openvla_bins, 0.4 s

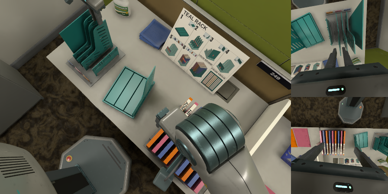R 84 122 516, 0 27 96, -63 -74 21, 128. L -231 -372 958, 0 26 97, -73 -66 18, 24. Camera 1139, 0 -27 -96

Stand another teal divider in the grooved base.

128 128 128 128 128 128 255 128 129 132 127 127 130 48
